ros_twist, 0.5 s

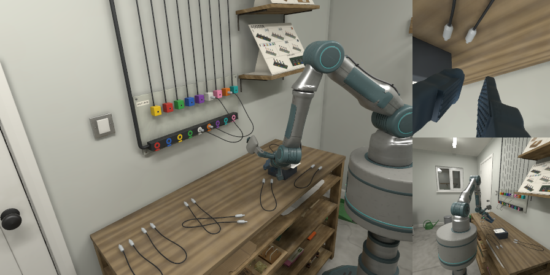R 481 209 124, 66 -44 -60, 71 62 33, 21. Base. Camera -103 1182 716, 67 -66 -35, -72 -68 -9

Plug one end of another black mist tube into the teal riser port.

twist: {linear: {x: 0.014, y: -0.064, z: -0.094}, angular: {x: 0.28, y: 0.36, z: -0.19}}
gripper: {position: 0.021}
cmd_vel: {linear: {x: 0.000, y: 0.000}, angular: {z: 0.000}}
